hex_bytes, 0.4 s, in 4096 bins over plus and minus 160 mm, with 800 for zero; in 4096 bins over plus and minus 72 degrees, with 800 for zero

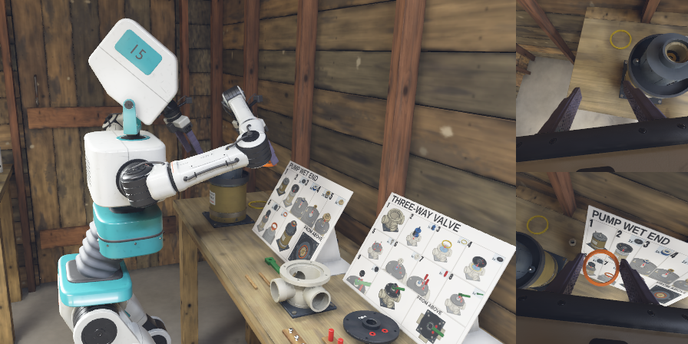R 41 356 1561, 44 84 31, 58 0 -81, 70. L -253 395 1842, 40 86 32, 63 0 -78, 82. Base. Camera 656, 1 25 97, 100 -2 0

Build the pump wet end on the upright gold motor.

8492FA7FA8D17F86C187D8008008008008008005C3800800800
